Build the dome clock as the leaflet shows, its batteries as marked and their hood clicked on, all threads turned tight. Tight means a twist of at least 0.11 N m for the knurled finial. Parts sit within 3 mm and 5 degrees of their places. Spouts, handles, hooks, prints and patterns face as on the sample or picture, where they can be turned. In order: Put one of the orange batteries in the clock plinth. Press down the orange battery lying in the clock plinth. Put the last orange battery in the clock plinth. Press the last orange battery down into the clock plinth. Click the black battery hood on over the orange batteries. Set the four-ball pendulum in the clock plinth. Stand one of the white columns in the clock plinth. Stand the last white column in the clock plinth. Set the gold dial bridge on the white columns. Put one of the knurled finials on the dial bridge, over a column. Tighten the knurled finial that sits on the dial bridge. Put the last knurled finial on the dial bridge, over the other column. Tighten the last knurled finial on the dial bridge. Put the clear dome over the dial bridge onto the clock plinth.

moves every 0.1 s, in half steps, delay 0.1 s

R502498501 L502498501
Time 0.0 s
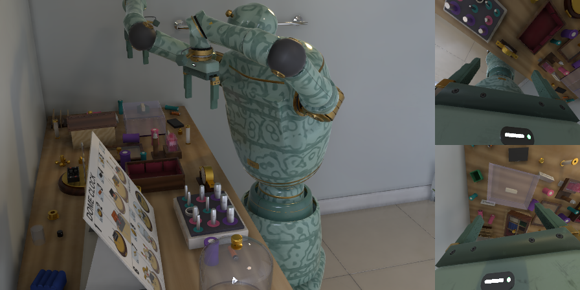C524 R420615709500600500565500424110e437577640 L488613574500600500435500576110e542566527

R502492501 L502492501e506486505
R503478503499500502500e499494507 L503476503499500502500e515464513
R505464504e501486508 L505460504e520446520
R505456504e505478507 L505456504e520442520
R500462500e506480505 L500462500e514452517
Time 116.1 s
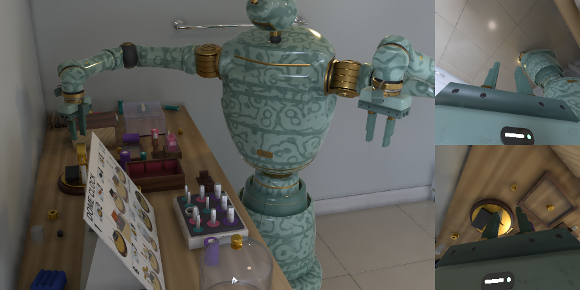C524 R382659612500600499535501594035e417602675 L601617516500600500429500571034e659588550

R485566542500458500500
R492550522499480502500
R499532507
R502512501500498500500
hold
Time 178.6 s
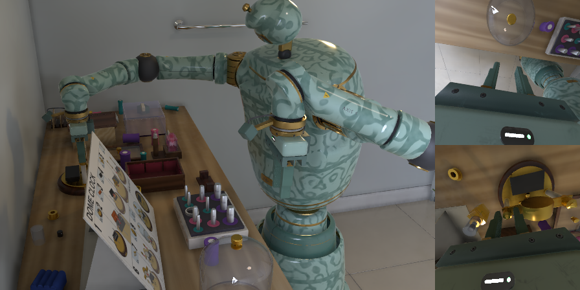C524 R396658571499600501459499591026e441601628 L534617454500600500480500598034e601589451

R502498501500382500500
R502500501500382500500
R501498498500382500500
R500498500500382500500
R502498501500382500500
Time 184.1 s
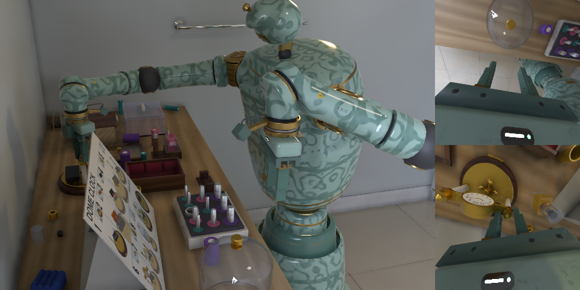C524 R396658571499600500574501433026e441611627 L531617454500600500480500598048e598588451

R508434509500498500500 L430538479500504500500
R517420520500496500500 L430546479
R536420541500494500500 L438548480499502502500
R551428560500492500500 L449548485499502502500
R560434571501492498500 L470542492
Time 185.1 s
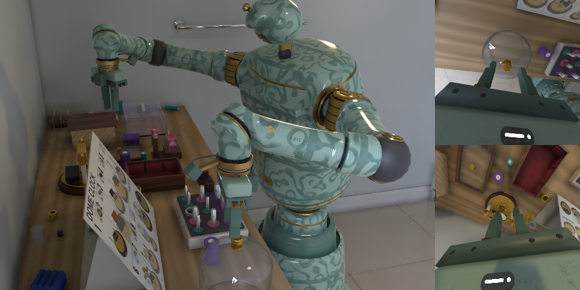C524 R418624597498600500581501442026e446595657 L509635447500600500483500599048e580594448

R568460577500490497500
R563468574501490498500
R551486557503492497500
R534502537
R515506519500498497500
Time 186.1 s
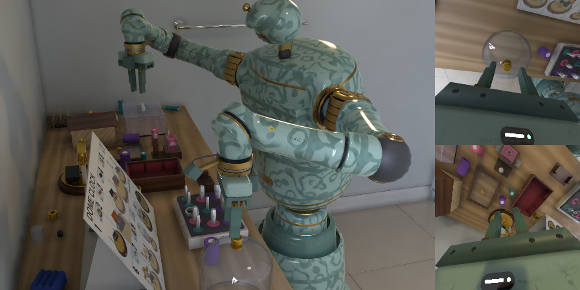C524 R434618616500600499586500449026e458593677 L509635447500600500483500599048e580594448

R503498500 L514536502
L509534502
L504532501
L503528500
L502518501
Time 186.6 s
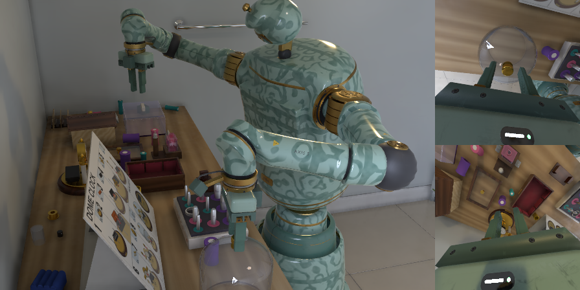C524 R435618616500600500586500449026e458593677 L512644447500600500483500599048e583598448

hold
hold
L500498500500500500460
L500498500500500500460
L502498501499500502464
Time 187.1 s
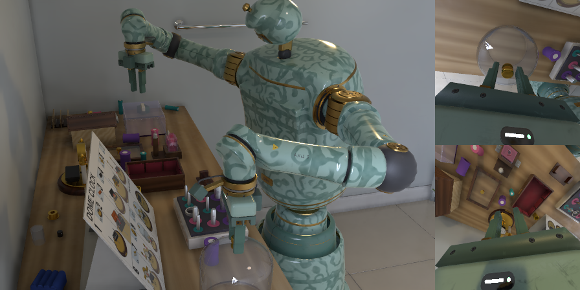C524 R435618616500600500586500449026e458593677 L512645447500600500483500599023e583599448

hold
hold
L501500498
hold
L500500500500502500500
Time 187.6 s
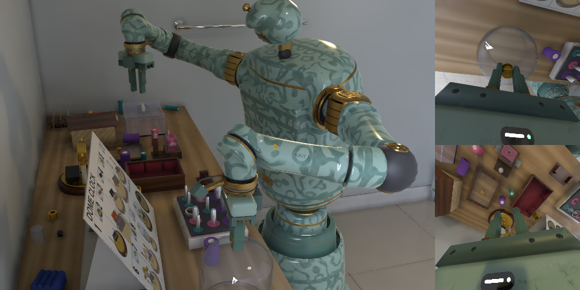C524 R435618616500600500586500449026e458593677 L512645447500600500483500599023e584599448

hold
L502500501500500500500
L502496501
L502482501
L502462501
L500438503
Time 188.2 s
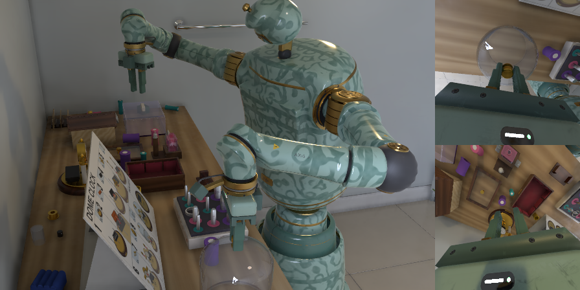C524 R435618616500600500586500449026e458593677 L512644447500600500484500599023e584598448

L501420508
L492416533
L484420561
L481430579
L481440589
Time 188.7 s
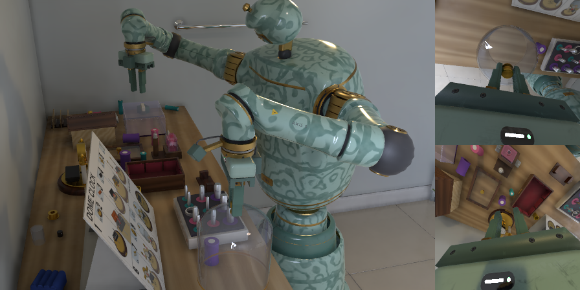C524 R435618616500600500586500449026e458593677 L510625454500600500484500599023e580589449

L478450595
L476454598
L474462600
L476470601
L477484599
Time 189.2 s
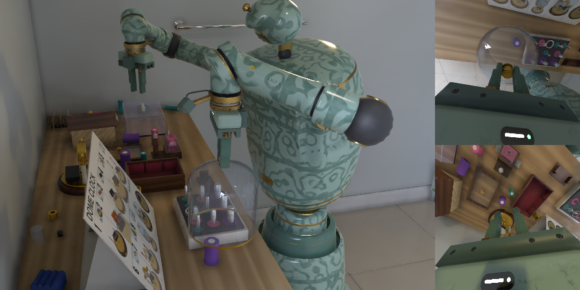C524 R435618616500600500586500449026e458593677 L505613476500600500484500599023e569576453

L479498591
L485512563
L491520537e472512505
Re503494503 L497514516e486516498
Le496506499
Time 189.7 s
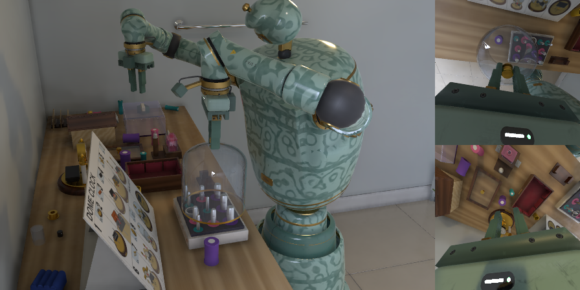C524 R435618616500600500586500449026e458593677 L499613498500600500484500599023e558571458

L502498501
hold
hold
B500500496
B500500488
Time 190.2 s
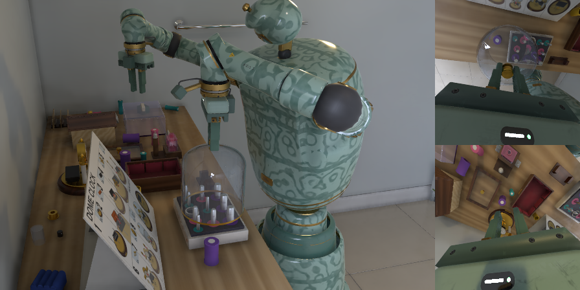C524 R435618616500600500586500449026e458592678 L499614499500600500484500599023e557572458

B500500479
R500500503 B500500470
B500500462
B500500454
B500500447
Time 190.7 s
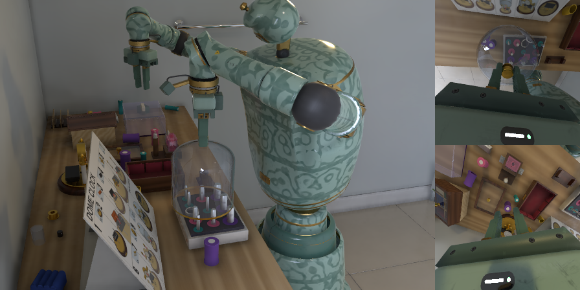C524 R437618628500600500581500442026e466592688 L491614506500600500492500600023e545572460

B501500441
B501500435
B500500429
B500500425
B500500422
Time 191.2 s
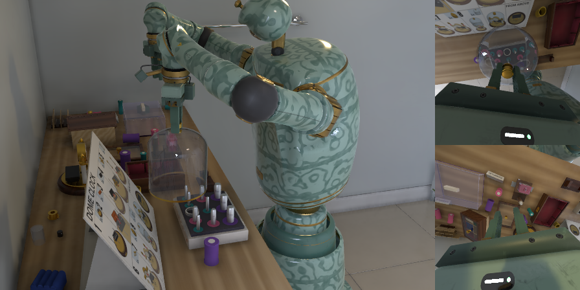C524 R449618658500600500566500425026e491592709 L473614527500600500515500599023e516572470

B500500419
B500500418
B501501416
B501501417
B500500418
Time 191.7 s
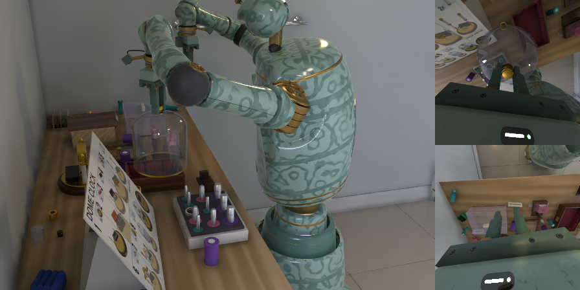C524 R471618689500600499543499410026e530592729 L459614556500600500541500591023e482572493

B500500420
B500500425
B501500427
B501500433
B500500437
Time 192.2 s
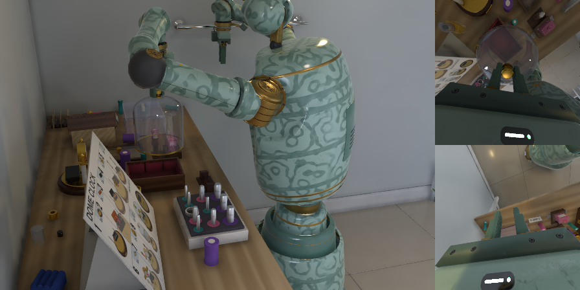C524 R507618717500600499512500401026e571592736 L454614595500600500568500573023e457572524

B500500444
B500500451
B500500459
B500500467
B500500475
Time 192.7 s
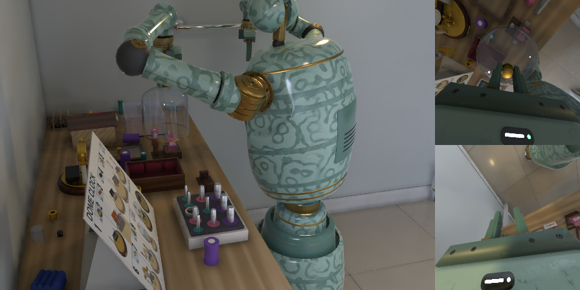C524 R534618728500600500492499400026e600592733 L457614618500600500582500558023e446572548

B500500483
hold
hold
hold
hold
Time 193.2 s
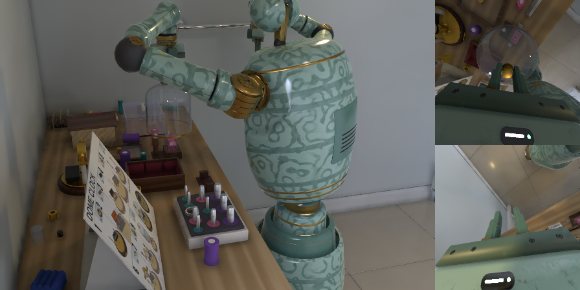C524 R541618729500600500487499401026e607592732 L458614625500600500585500553023e444572555

hold
L488484492
L470472482
L445466466
L423466454
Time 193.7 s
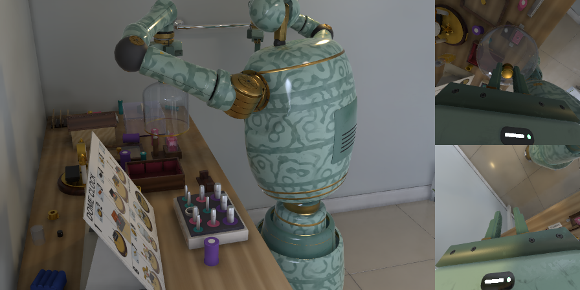C524 R541618729500600500487500401026e607592732 L456612624500600500585500553023e444571553

L410470448500500500500
L407474446
L405478444499502502500
L403482444e505500476
L403486444e507494480
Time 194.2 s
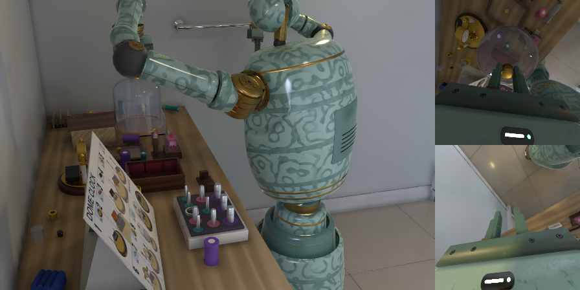C524 R541618729500600500487500401026e607592732 L432604609501600500585500553023e445573543

L401488443500500500500e505496488
L404490443e503496497
L403496444e499504504
L406500447
L416510451499502502500
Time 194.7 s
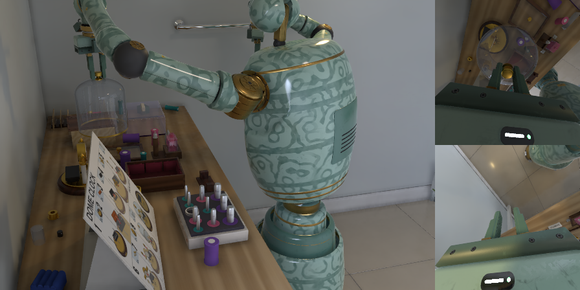C524 R541618729500600500487500401026e607593732 L406602595501600500585499552023e446572540

L442520466
L470528482
L490518494
hold
hold
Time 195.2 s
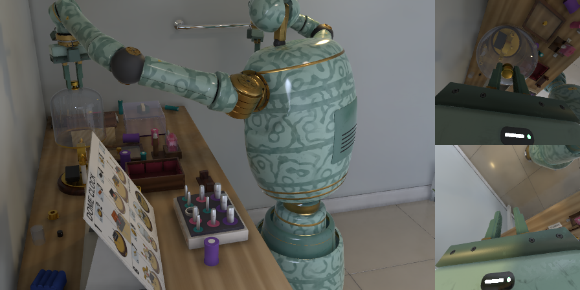C524 R541618729500600500487500401026e607592732 L392607587501600499586500551023e443577543

hold
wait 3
L502506491498500499500
L504516483
L504528483498498499500
L502538491
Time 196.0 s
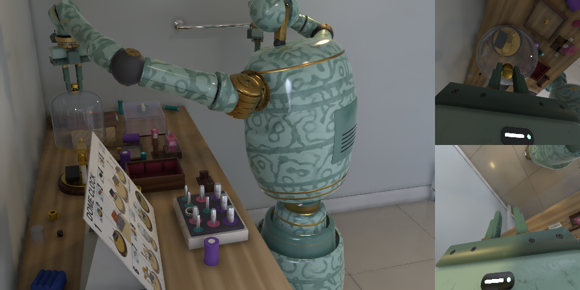C524 R541618729500600500487500401026e607592732 L393609585501600499586500552023e444578541

L503552497
L503560500
L501564498
L500564500
L501560498
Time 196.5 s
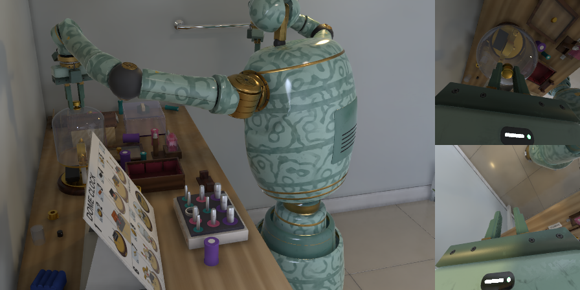C524 R541618729500600500487500401026e607592732 L393624584501600498585500552023e443586536

L501554498
L501538498
L503526500
L502520501
L502520501
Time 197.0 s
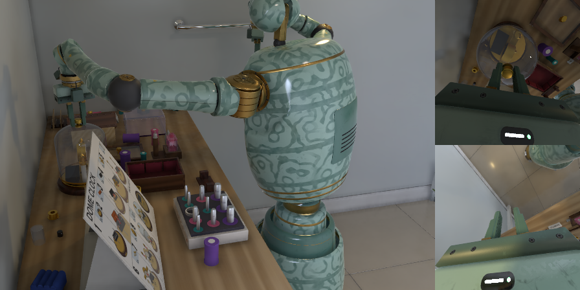C524 R541618729500600500487500401026e607592732 L393637584502600498585500552023e442592534

L501518498
L501516498
L501508498
L501506498498500499500
hold
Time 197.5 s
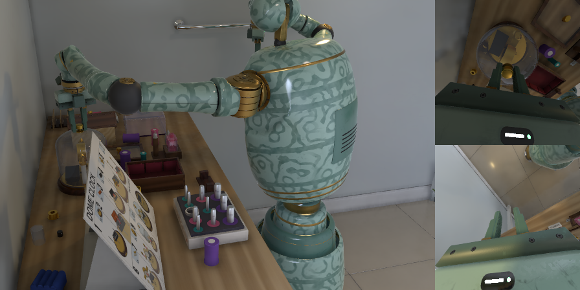C524 R541618729500600500487500401026e607592732 L393641584501600498585500552023e442594534

hold
L498506499500500500521
hold
hold
hold
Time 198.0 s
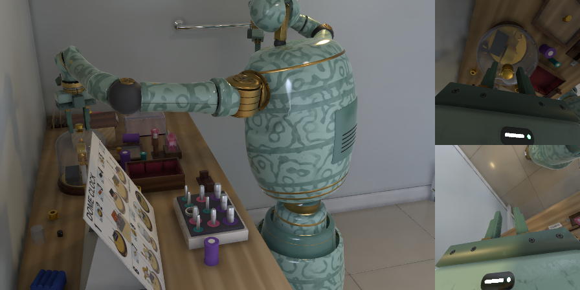C524 R541618729500600500487500401026e607592732 L393642584501600498585500552044e442595534

L503496500
L503482500
L501468498
L504456498
L508452499
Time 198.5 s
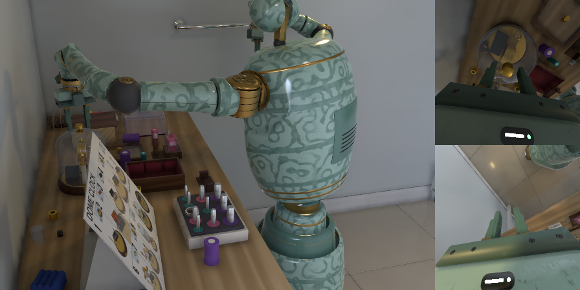C524 R541618729500600500487500401026e607592732 L393639584501600498585500552044e442593534

L522456496
L540462490
L564464484
L580466482
L584468480
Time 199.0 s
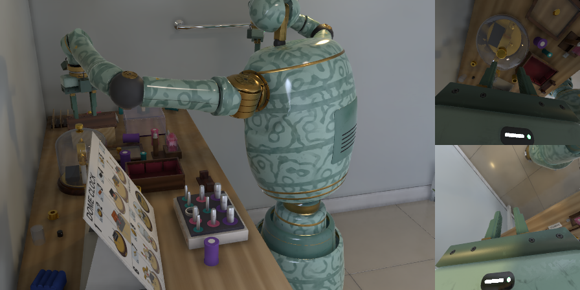C524 R541618729500600500487500401026e607592732 L401628583501600498585500552044e445588528

L580472482
L563478486
L543486490
L522492496
hold
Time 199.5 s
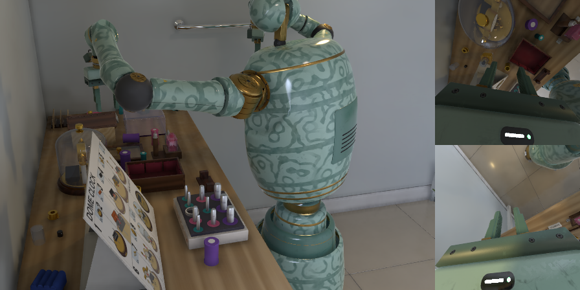C524 R541618729500600500487500401026e607592732 L419621579501600498585501552044e451586518

hold
hold
hold
hold
hold
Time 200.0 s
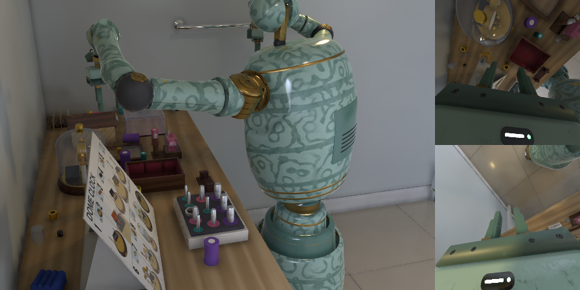C524 R541618729500600500487500401026e607592732 L420621579501600498585500552044e451586518

hold
hold
hold
hold
hold
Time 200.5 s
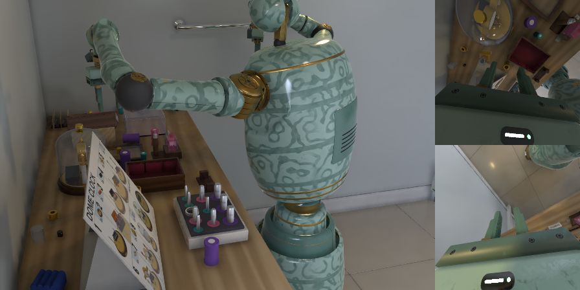C524 R541618729500600500487500401026e607592732 L420621579501600498585500552044e451586518

done
